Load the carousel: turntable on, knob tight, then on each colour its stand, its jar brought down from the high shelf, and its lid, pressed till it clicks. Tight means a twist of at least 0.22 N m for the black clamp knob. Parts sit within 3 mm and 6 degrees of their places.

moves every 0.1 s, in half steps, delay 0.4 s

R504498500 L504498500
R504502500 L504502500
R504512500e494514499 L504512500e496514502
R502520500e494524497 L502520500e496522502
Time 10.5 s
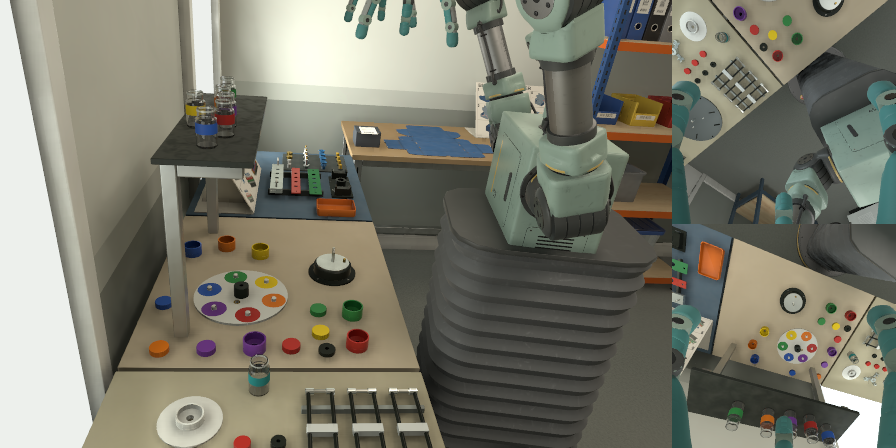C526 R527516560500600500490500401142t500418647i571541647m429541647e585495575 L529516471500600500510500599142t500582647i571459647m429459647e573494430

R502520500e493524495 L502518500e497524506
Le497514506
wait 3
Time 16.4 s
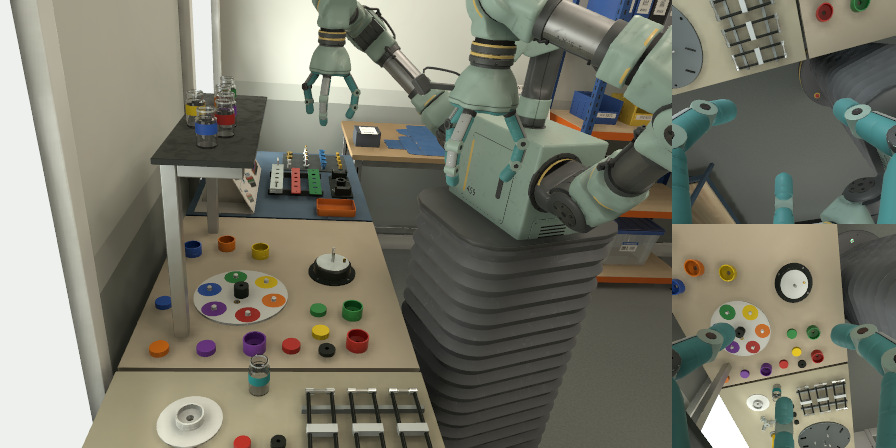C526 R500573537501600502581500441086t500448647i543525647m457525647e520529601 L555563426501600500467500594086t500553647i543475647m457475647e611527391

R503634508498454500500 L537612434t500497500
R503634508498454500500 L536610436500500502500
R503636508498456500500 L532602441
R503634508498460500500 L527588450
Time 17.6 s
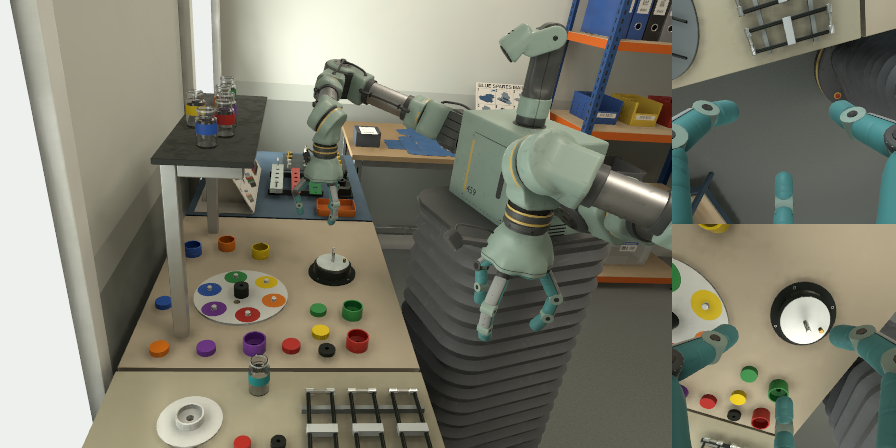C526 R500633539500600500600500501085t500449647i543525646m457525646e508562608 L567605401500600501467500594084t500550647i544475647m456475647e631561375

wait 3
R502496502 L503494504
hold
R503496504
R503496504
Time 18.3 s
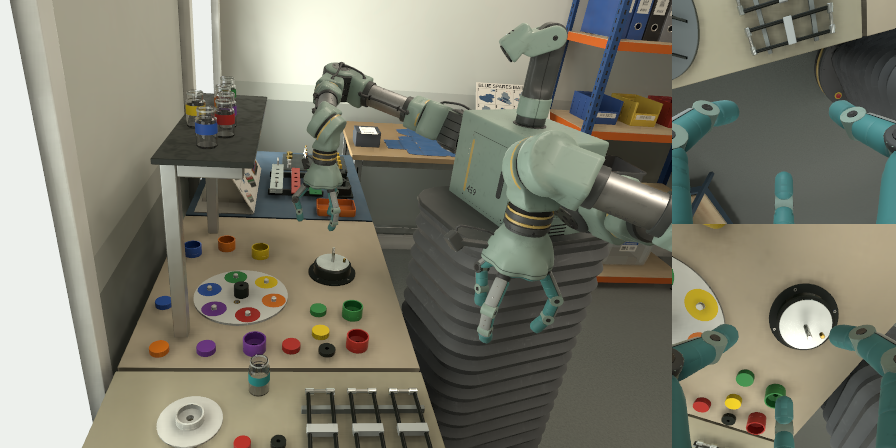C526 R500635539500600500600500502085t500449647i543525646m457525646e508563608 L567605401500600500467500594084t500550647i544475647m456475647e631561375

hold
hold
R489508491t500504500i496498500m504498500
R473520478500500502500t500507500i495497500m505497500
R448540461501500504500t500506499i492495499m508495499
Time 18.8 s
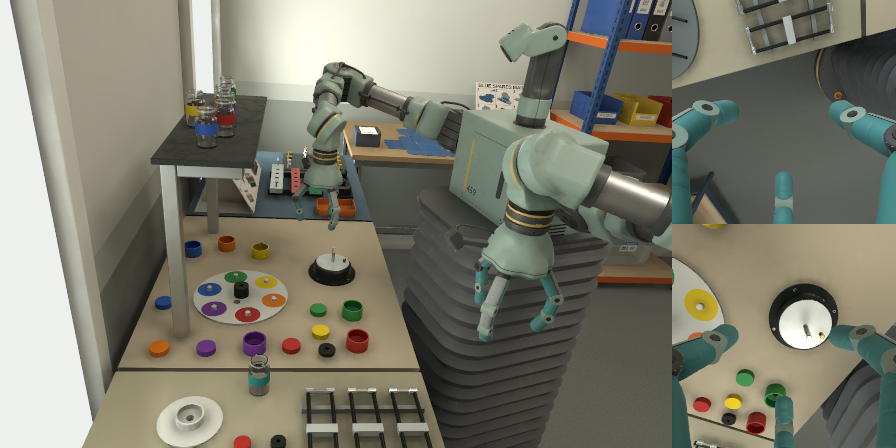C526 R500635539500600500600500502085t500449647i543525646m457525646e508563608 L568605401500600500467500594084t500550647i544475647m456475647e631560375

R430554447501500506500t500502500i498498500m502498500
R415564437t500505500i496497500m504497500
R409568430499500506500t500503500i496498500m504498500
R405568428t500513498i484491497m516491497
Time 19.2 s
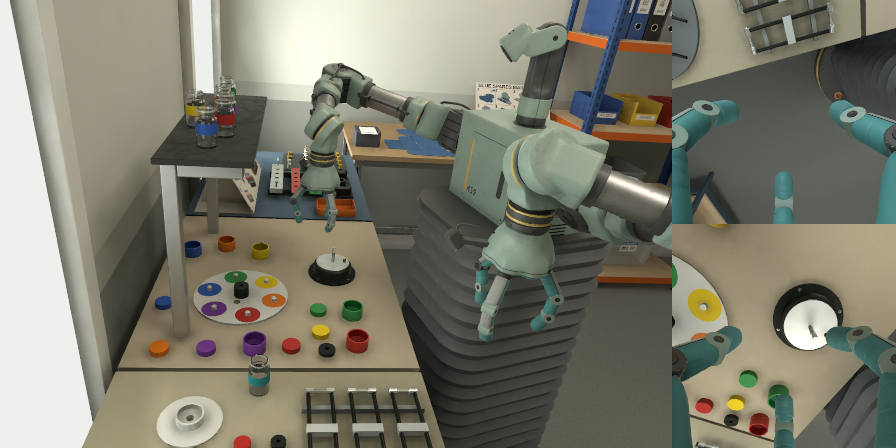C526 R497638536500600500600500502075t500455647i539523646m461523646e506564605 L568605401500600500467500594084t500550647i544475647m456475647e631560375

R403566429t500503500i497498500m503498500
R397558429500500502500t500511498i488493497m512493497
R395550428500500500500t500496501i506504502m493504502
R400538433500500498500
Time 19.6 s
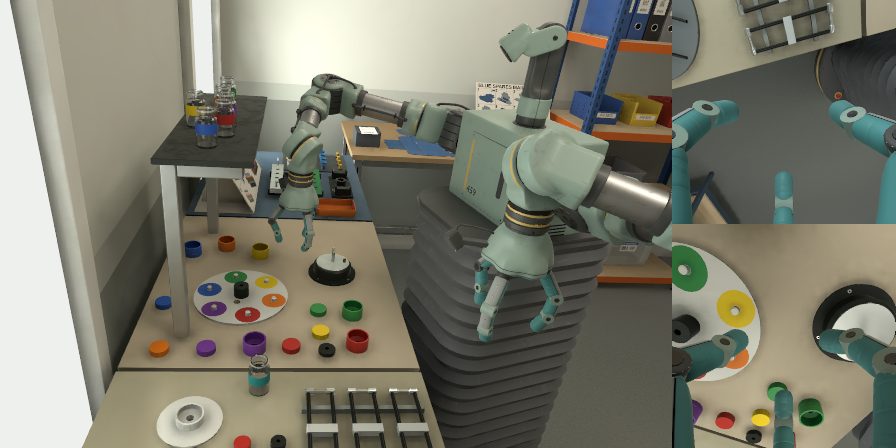C526 R482649525497600500600503502061t500460646i533519646m467519646e500571591 L567605401500600500467500594084t500550647i544475647m456475647e631560375

R411528440499500496500i508505502m492505502
R429518455
R451510468498500498500
R474504485
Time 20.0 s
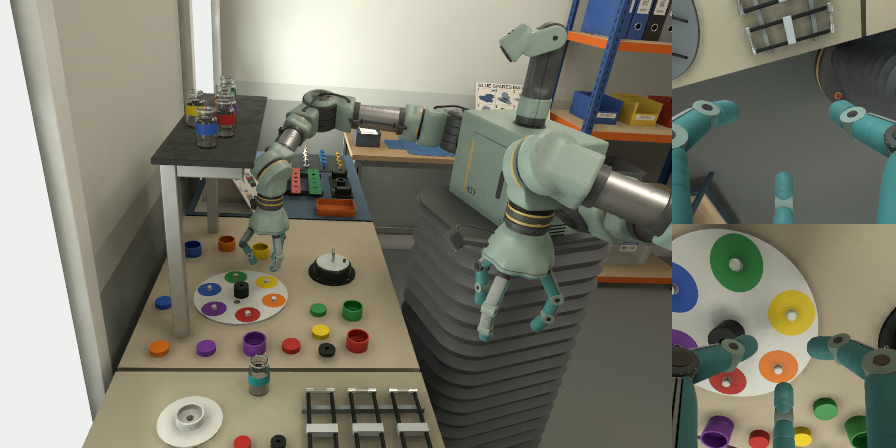C526 R465658513498600501600502502056t500463646i530518646m469518646e496578574 L568605401500600500467500594084t500550647i544475647m456475647e631561375

L503496504
R498498500
hold
hold
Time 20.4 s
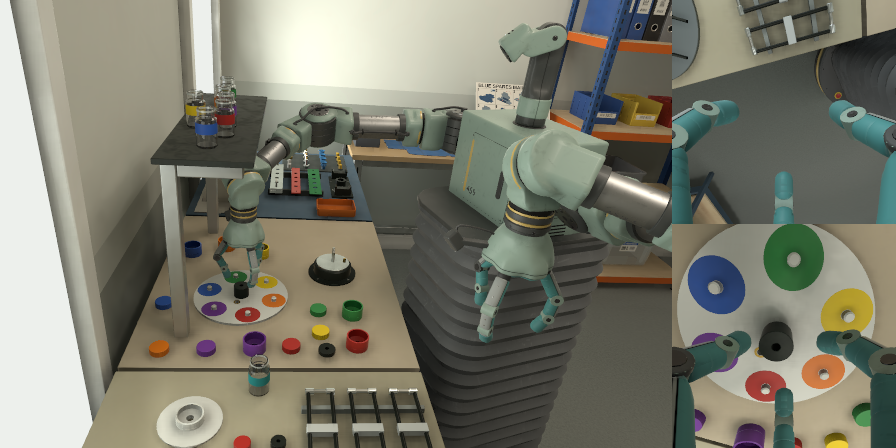C526 R455661507500600501600500502063t500460647i534520647m466520647e496582562 L568605401500600500467500594084t500550647i544475647m456475647e631561375

R500510502t500504500i496498500m504498500
R500522502t500505500i496497500
R500534502i496497500m504497500
R501536504t500505500i496497500m504497500
R503534504t500505500i496498500m504497500
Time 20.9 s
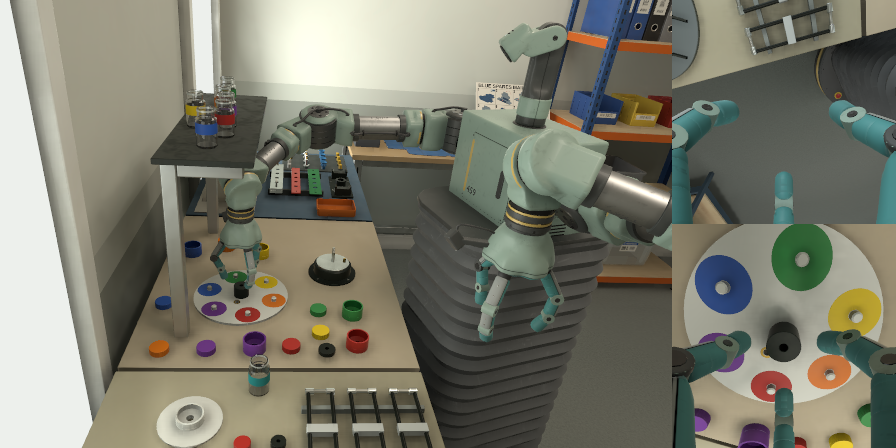C526 R455661507500600500600500502063t500460647i534520647m466520647e496583561 L568605401500600500467500594084t500550647i544475647m456475647e631561375

R503528504t500505500i496498500m504498500
R502520502t500505500i496498500m504498500
Rt500505500i496498500m504498500
R502504502t500505500i496498500m504498500
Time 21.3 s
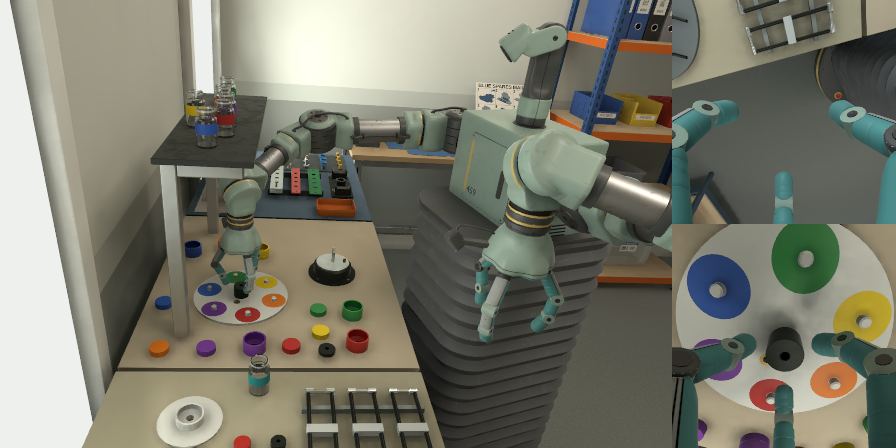C526 R455666507500600500600500502051t500467646i529517647m470517647e496586560 L568605401500600500467500594084t500550647i544475647m456475647e631561375

Rt500505500i496498500m504498500
Rt500505500i496497500m504498500
Rt500505500i496497500m504498500
Rt500502500i496497500m504497500
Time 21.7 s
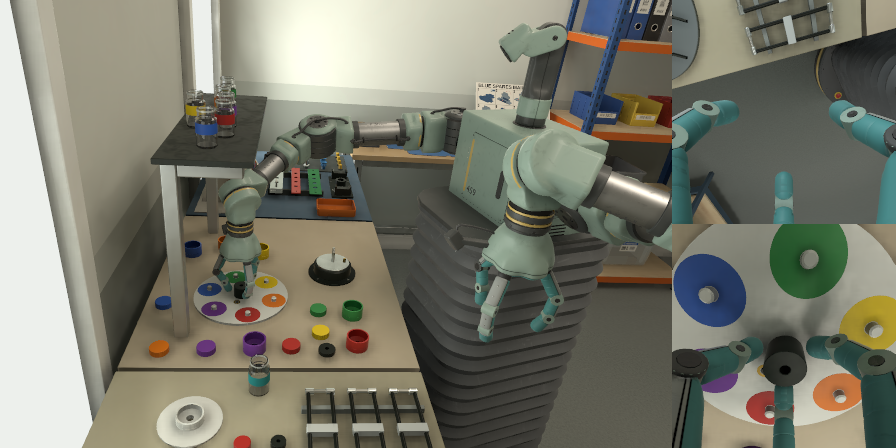C526 R455670507500600500600500502040t500473646i525514647m475514647e496588560 L568605401500600500467500594084t500550647i544475647m456475647e631561375

Ri499499500m501499500
Rt500509496i489494495m511494495
R503494504t500517492i479488489m520489489
R509480505502494500500t500522488i473485483m527485483
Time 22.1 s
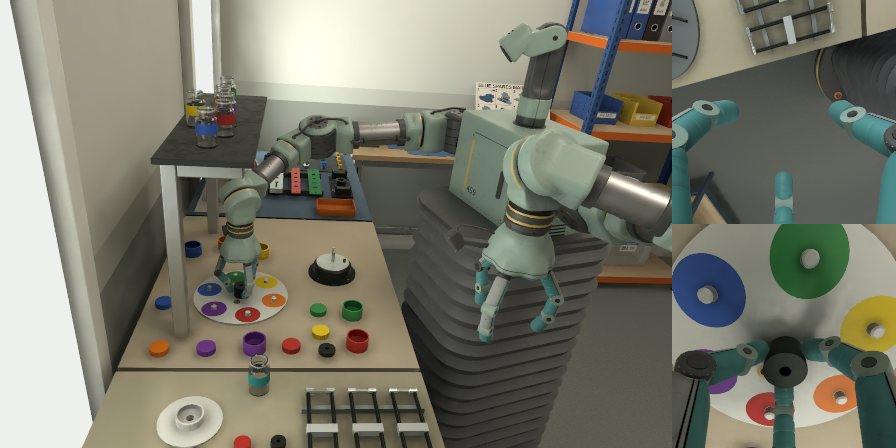C526 R455670506500600500600500502032t500477647i521512647m479512647e496588560 L568605401500600500467500594084t500550647i544475647m456475647e631561375

R519462507502484500500t500521489m525486484
R540446515504464499500m525486485
R560438522508444499500t500520490
R575438530510430497500i474484483
R581440531509424495500
R584442535507422493500
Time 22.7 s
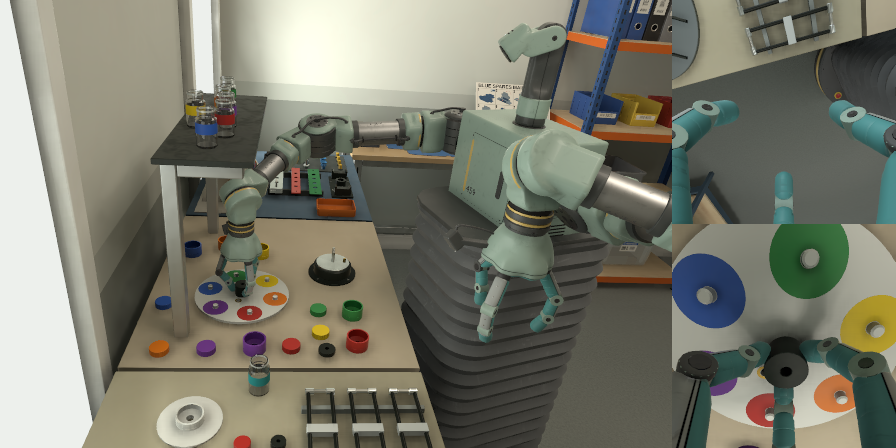C526 R456668507500600501600500507028t500480646i520512646m481511646e496585562 L567605401501600500467500594084t500550647i544475647m456475647e631561375

R582442537507422493500
R580440541505420493500
R579442544503420494500
R579444548501420492500e515444550
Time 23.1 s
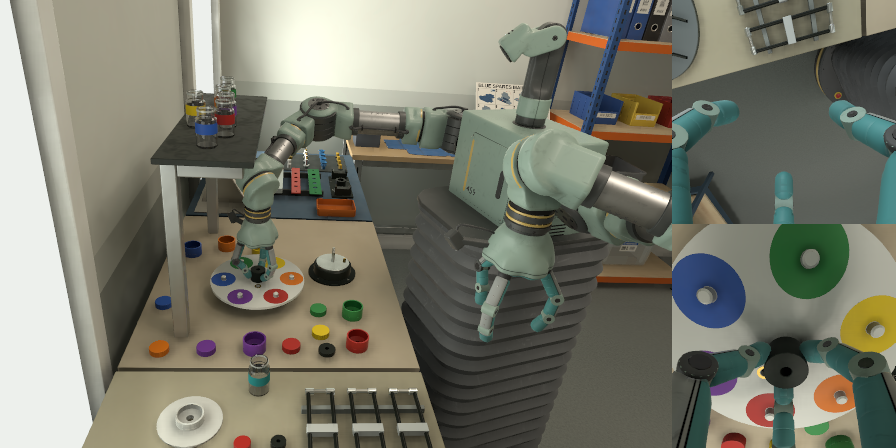C526 R468658511500600506590497544028t500480646i520512646m481511646e496575570 L568605401500600500467500594084t500550647i544475647m456475647e631561375

R580450550499420492500e518450554
R580458553497420492500e520456558
R581470557495422493500
R583486563495422495500
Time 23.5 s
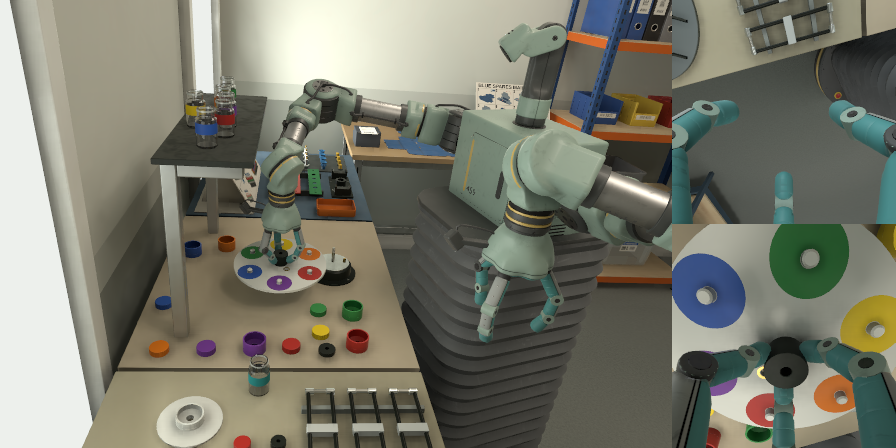C526 R480650517500600508562493579027t500480646i520512646m481511646e498566578 L568605401500600501467500594084t500550647i544475647m456475647e631561375

R584498567493422495500
R584512569492428497500i475483483m525487485
R578520564492438497500
R564520552492456499500
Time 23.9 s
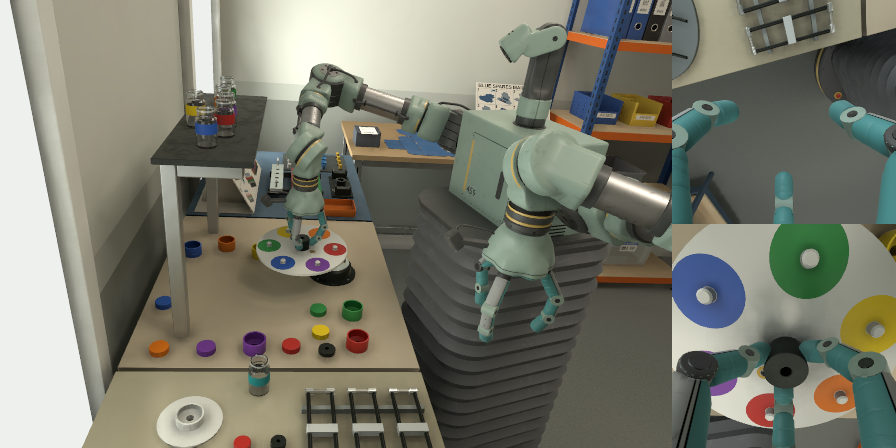C526 R493644526500600507521493598028t500480646i520512646m481511646e501560589 L568605401500600500467500594084t500550647i544475647m456475647e631561375

R546516538494472499500
R525508523496486499500
hold
hold
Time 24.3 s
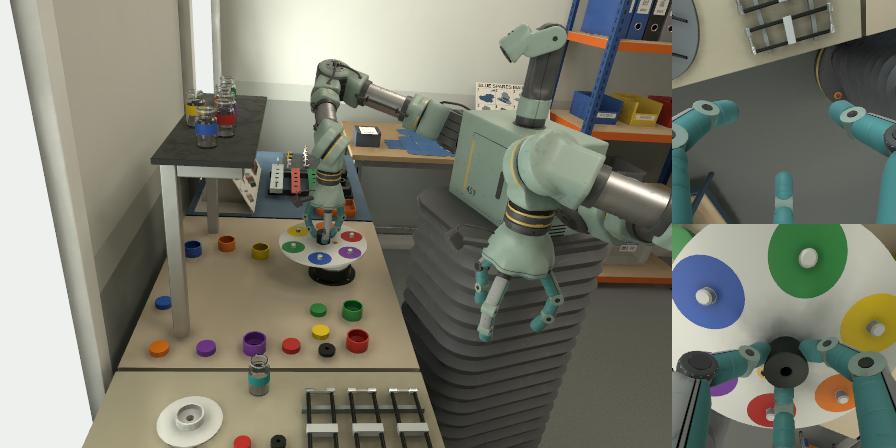C526 R506646536499600502481498598027t500479646i520511646m481511646e505561601 L568605401500600500467500594084t500550647i544475647m456475647e631561375

hold
hold
R504500501500502502500
R506506501501506504500
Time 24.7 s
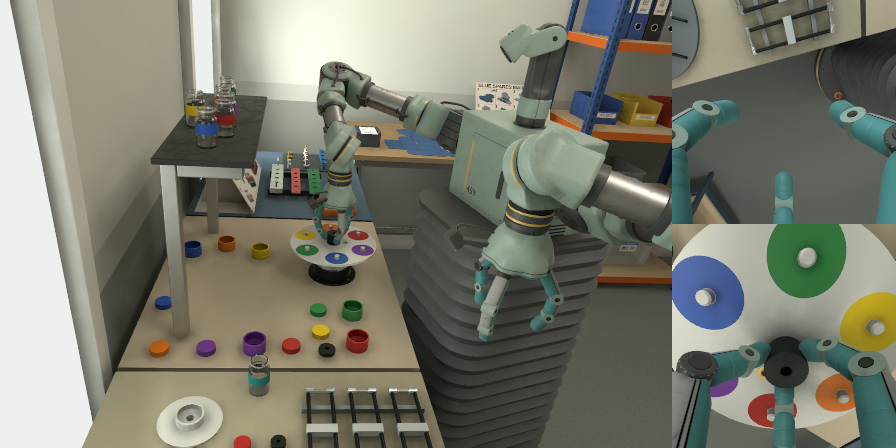C526 R510648540500600500472500596027t500479646i520511646m481511646e507562605 L568605401500600500467500594084t500550647i544475647m456475647e631561375

R506512501
R504514501
R502512502
R502510502
R502506502
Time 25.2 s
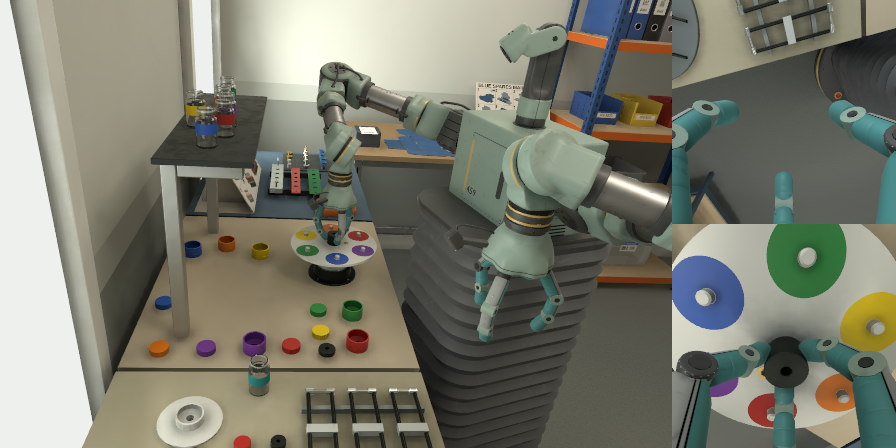C526 R511649540499600500474499597027t500479646i520511646m481511646e506563604 L568605401500600500467500594084t500550647i544475647m456475647e631561375

hold
Rt500519491i473484483
hold
hold
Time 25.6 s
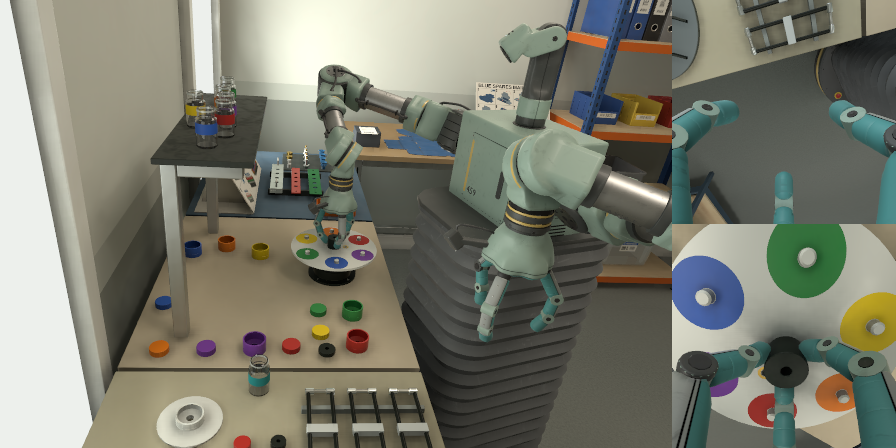C526 R511652540498600500475499597027t500479646i520511646m481511646e506565604 L568605401500600500467500594084t500550647i544475647m456475647e631561375

R502504502
R502514502
R502524502
R502528502
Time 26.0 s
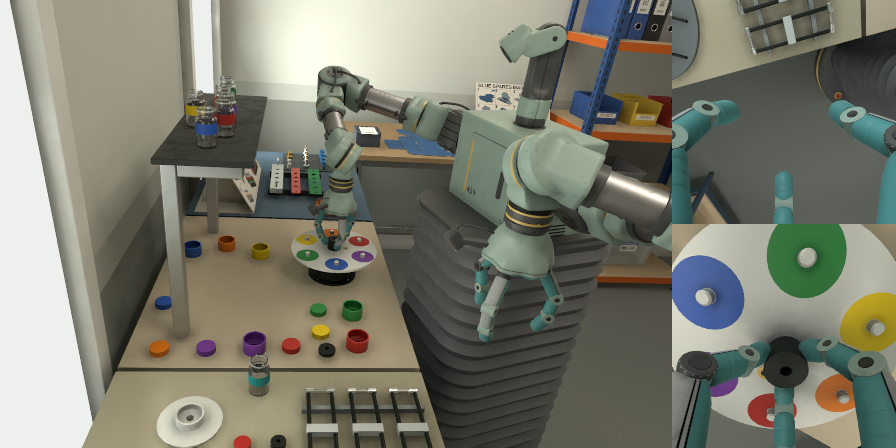C526 R511652540498600500475499597028t500479646i520511646m481511646e506565604 L568605401500600500467500594084t500550647i544475647m456475647e631561375

R502526502
R502522502
R502516502
R502514502
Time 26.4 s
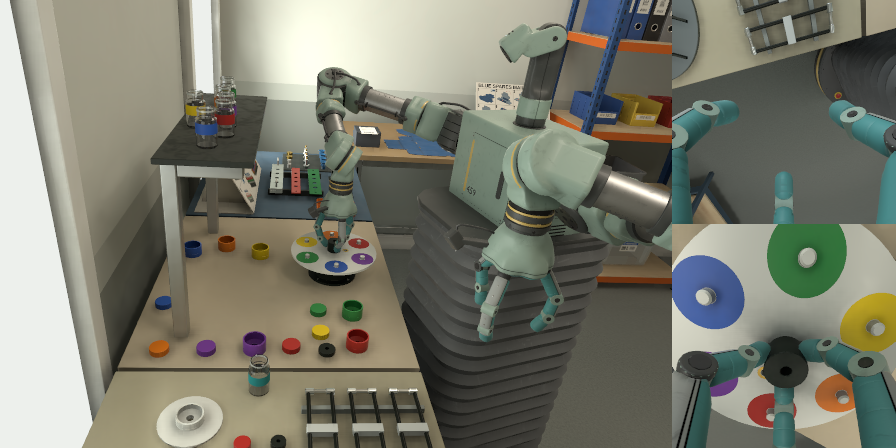C526 R511655540498600500475499597028t500479646i520511646m481511646e505567603 L568605401500600500467500594084t500550647i544475647m456475647e631561375

R502512502
R502510502
hold
hold
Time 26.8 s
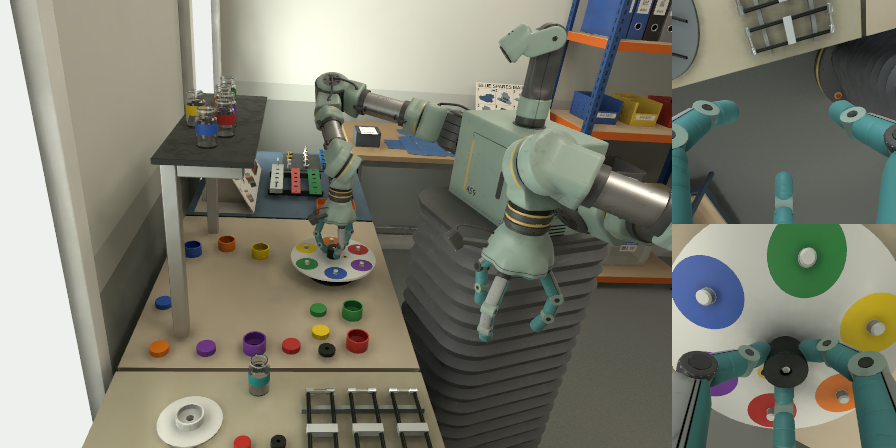C526 R511660540499600500475499597028t500479646i520511646m481511646e504570603 L568605401500600500467500594084t500550647i544475647m456475647e631561375

hold
R502498502t500510496i486492493m513493494
Rt500501500i499500500m501500500
R502496502t500498500i501501500m499501500
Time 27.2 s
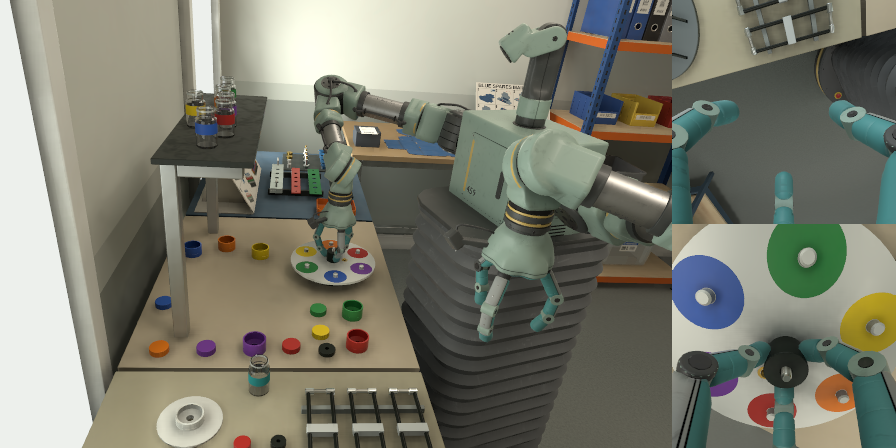C526 R511661540498600500475499597028t500479646i520511646m481511646e504571602 L568605401500600500467500594084t500550647i544475647m456475647e631561375

R502494502t500497500i502501500m498501500
R502482502t500496500i502501500m497501500
R502466500t500492500i506503500m493504500
R503458490500498500500t500486500i512507499m488507500
R504460471502494500500i510506500e490468469
R506470439502488500500t500492500e476472431
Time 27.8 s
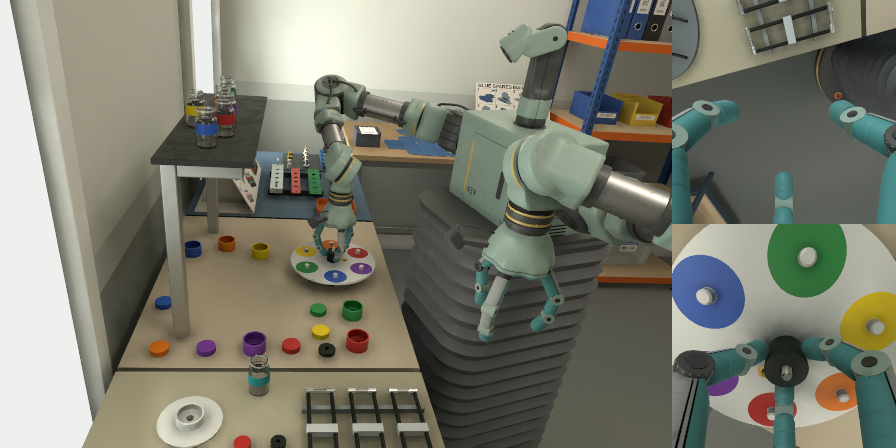C526 R511661540498600500475499597034t500476646i523513647m479512646e504571602 L568605401500600500467500594084t500550647i544475647m456475647e631561375

R505478406502482498500
R504488380500476498500m498501500
R502496368499472496500
R499502363500472498500
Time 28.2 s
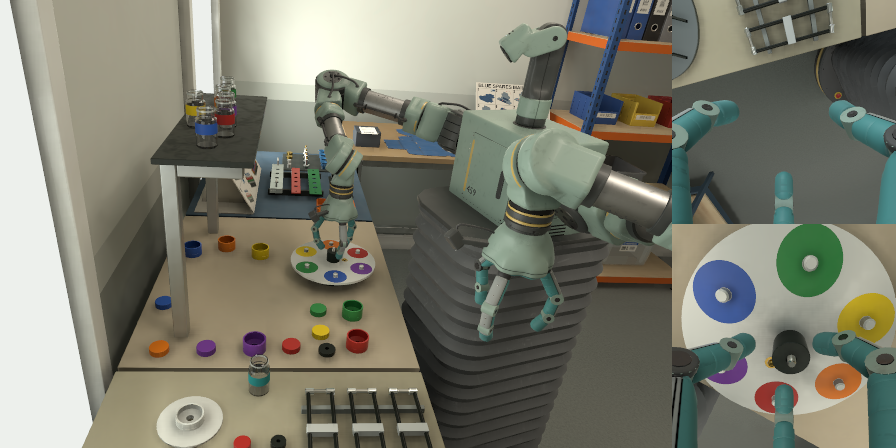C526 R511655536498600501472499596059t500462646i533519647m468519646e503566599 L568605401500600500467500594084t500550647i544475647m456475647e631560375

R495508363500472498500
R491514364498472498500
R487518364498472498500
R485520365498472500500
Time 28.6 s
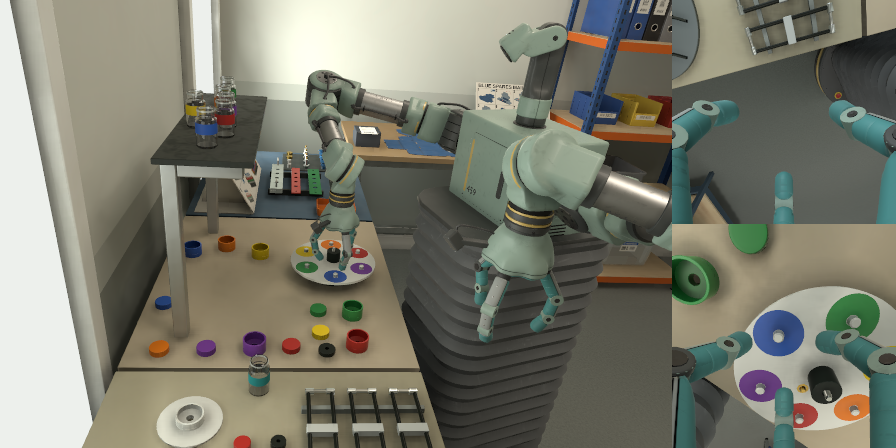C526 R511654516500600501459499591061t500461646i534519647m466520646e498565577 L567605401501600500467500594084t500550647i544475647m456475647e631560375

R487524364498472500500
R489526364498474500500
R494530368498476500500
R495530379496480503500
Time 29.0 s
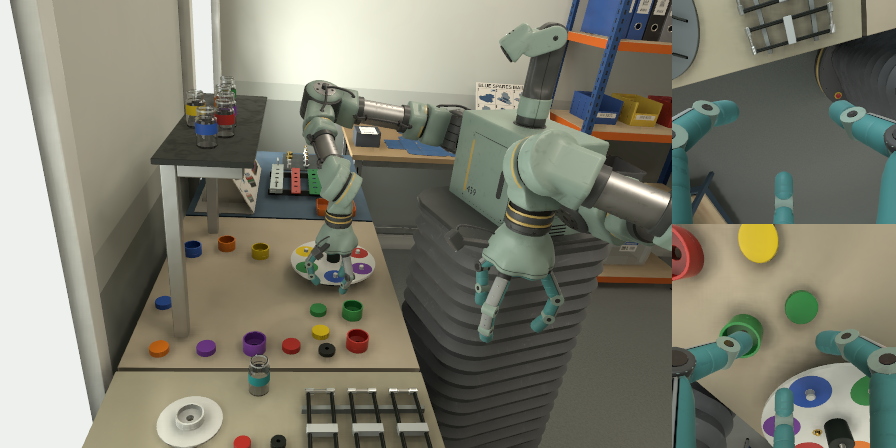C526 R509657493501600502445499584061t500461646i534519647m466520646e497569555 L568605401500600500467500594084t500550647i544475647m456475647e631560375

R500530395496484503500
R501524421498488502500
R502516445
R502508471
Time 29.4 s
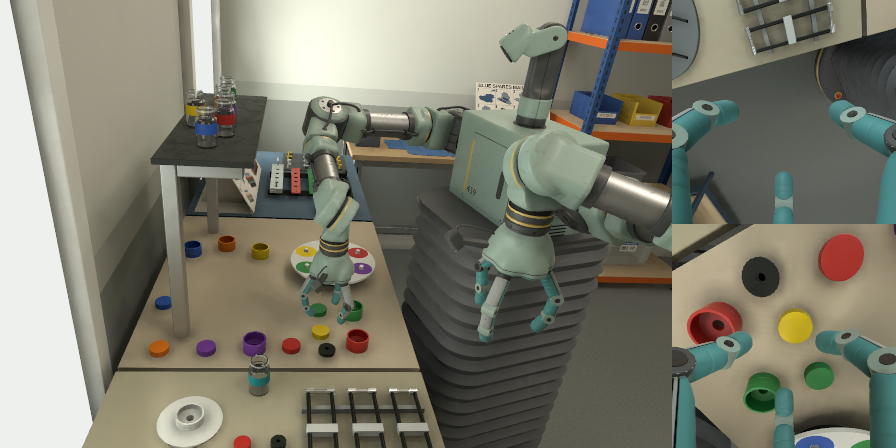C526 R508662471501600502434499575062t500461646i534519647m466520646e501574535 L568605401500600500467500594084t500550647i544475647m456475647e631560375

hold
hold
hold
R500508502498500500500t500504500i496498500m503498500
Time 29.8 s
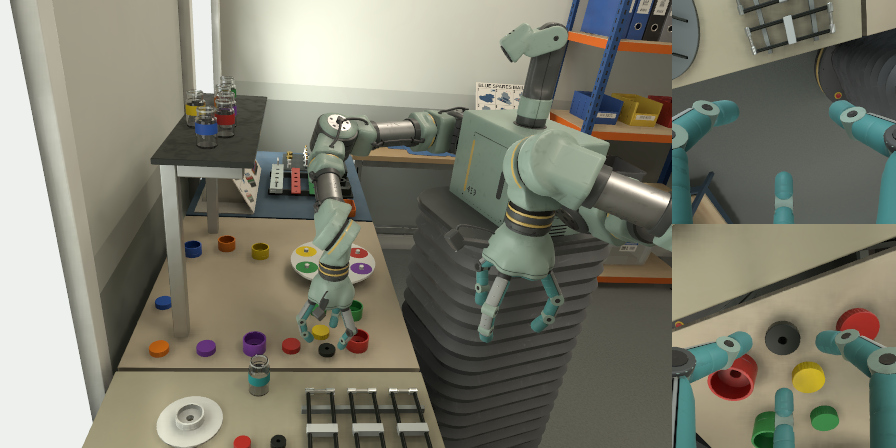C526 R508665459500600501430499571062t500461646i534519647m466520646e506579524 L568605401500600500467500594084t500550647i544475647m456475647e631560375

R500518502i495498500m504498500
R500528502498500500500t500505500i495498500m504498500
R501530504t500505500i495497500m504498500
R503528504t500504500i495497500m504498500
R501522504t500504500i495497500m504498500
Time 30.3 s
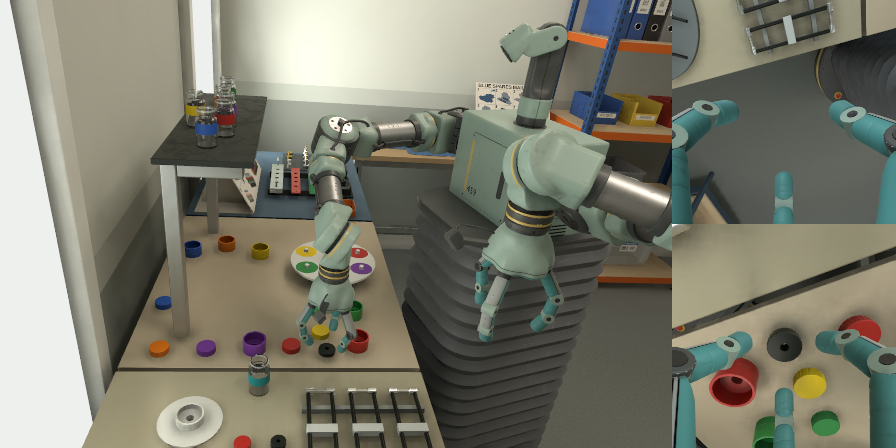C526 R508666459500600501430500571059t500463646i532518647m467519646e506580524 L568605401500600500467500594084t500550647i544475647m456475647e631560375

R500514502t500504500i495497500m504498500
R500508502t500504500i495497500m503498500
R502504502t500504500i495497500m503498500
Rt500504500i495497499m503498500
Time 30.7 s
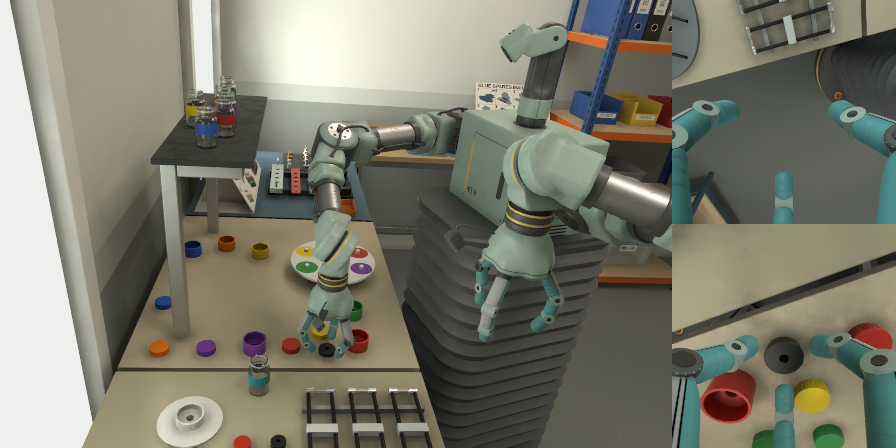C526 R507671459500600500430500571047t500469646i526515647m472517646e506583523 L568605401500600500467500594084t500550647i544475647m456475647e631560375

Rt500504500i495497499m503498500
Rt500504500i495497500m503498500
Rt500499500i501500500m503498500
Rt500504498i495497497m505497498
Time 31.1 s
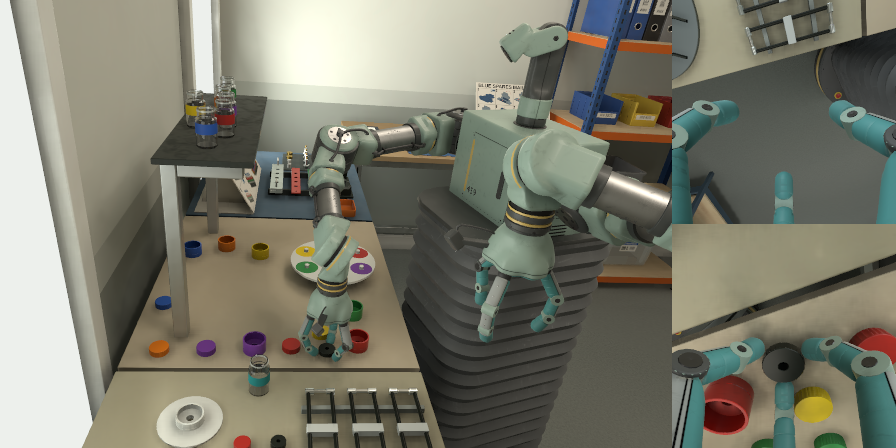C526 R507673459500600500430500571036t500474646i521512647m476514646e506585523 L568605401500600500467500594084t500550647i544475647m456475647e631560375

Rt500513495i485491492m515491493
R501492504t500519491i477487486m522487488
R501476510498496500500t500515494i481490490m517490491
R501458520498488500500i482489490
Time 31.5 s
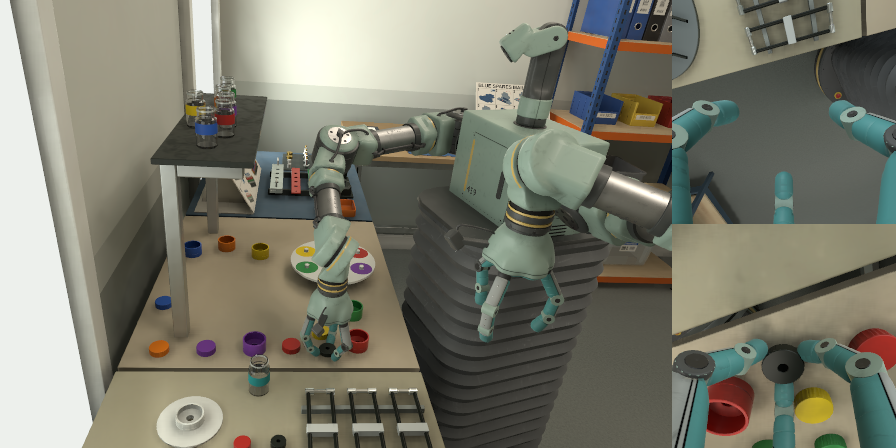C526 R507673459500600500430500571032t500475646i519511647m478513647e506584523 L568605401500600500467500594084t500550647i544475647m456475647e631560375

R500446542500472500500
R497440565500454500500
R498446585500442500500
R497452595500434500500
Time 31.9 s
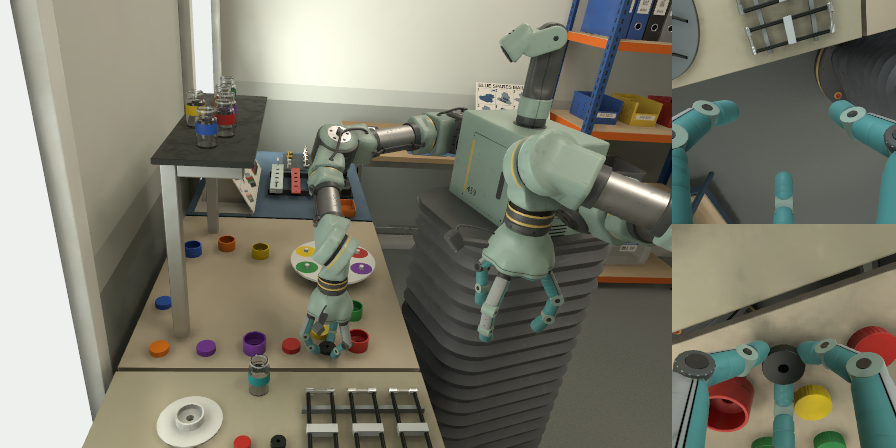C526 R507671460500600500429500570029t500477646i518511646m479512646e505582525 L568605401500600501467500594084t500550647i544475647m456475647e631560375

R500462599502432500500t500516493i479488488m519490490
R502466599502432500500t500518492i477486486m522489489
R504470600502432500500t500520491i475485484m524488487
R506474600500432498500
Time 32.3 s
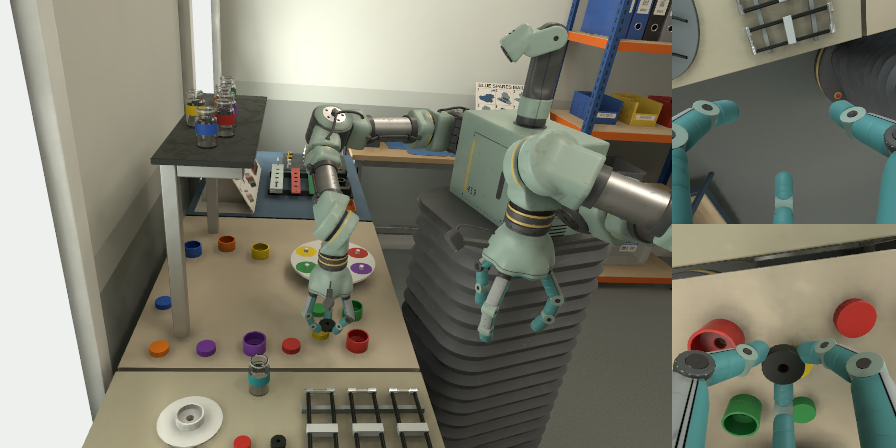C526 R507662471500600499412500547029t500477646i518510646m479512645e501573536 L568605401500600500467500594084t500550647i544475647m456475647e631560375

R508476602500432498500
R510478604500432498500
R511478606502432500500
R511480606502432500500
